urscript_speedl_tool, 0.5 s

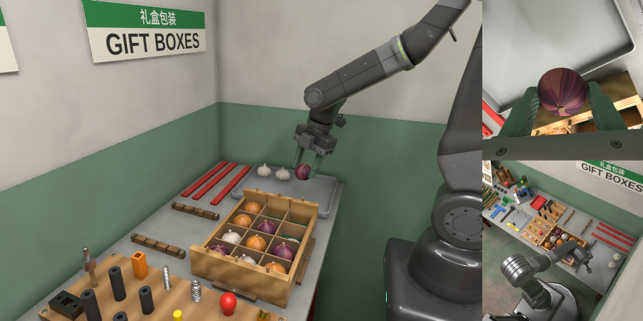R 183 364 770, -20 98 8, 61 18 -77, 51. Base. Camera 499, 0 40 92, 100 0 0

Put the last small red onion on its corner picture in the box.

speedl(in_tool([-0.169, 0.136, 0.042, -0.32, 0.18, -0.20]), a=5)
rq_move(148)
set_base([0.000, 0.000, 0.000])
